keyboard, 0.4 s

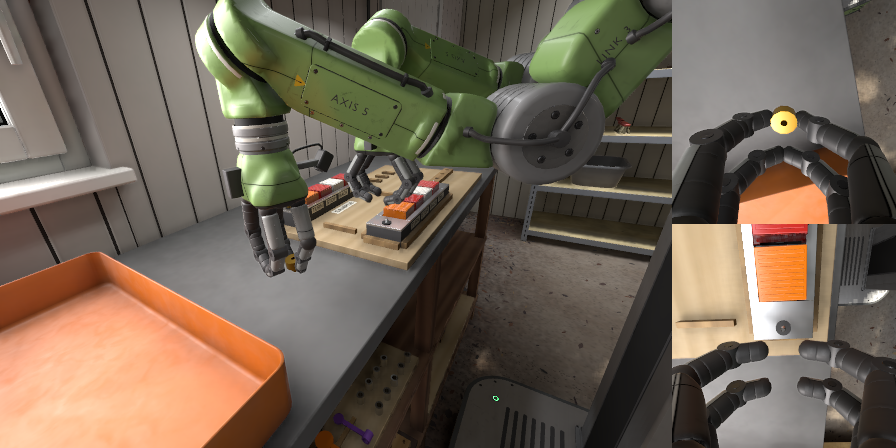R 75 195 536, 0 100 0, 83 0 -56, 24, tips 19 -20 130, 18 20 131, -18 19 131, -18 -20 131. L -84 206 350, 1 100 0, 57 0 -82, 17, tips 18 16 146, 18 -17 147, -18 -5 143, -18 6 143. Base. Camera 1152, -2 40 92, 100 6 0

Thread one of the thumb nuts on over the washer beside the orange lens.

R> z82 thumb 0 -46 17 index 0 47 17 middle 0 49 17 ring 0 -49 17 L> x15
